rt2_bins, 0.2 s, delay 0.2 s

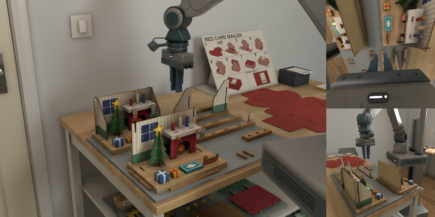R 473 363 197, 0 0 -100, 95 32 0, 16. Camera -577 710 549, 90 -26 -36, -27 -96 1

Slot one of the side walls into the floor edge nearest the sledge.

0 156 109 126 128 128 128 218
